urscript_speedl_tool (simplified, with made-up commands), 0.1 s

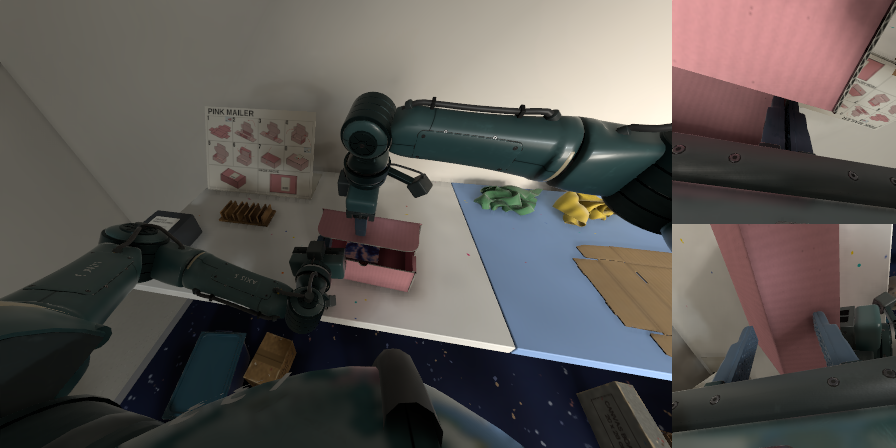R 57 296 353, 7 95 29, -21 30 -93, 60. L -22 387 392, 15 10 98, -98 12 14, 2. Base. Head 13 42. Camera 495, 0 67 74, 100 0 0

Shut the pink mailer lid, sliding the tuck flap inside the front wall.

right: speedl(in_tool([0.000, 0.000, 0.000, 0.00, 0.00, 0.00]), a=5)
right: rq_move(116)
left: speedl(in_tool([0.001, 0.000, 0.000, 0.00, -0.06, 0.00]), a=5)
left: rq_move(162)
set_base([0.000, 0.000, 0.00])
set_head([0.00, 0.00])
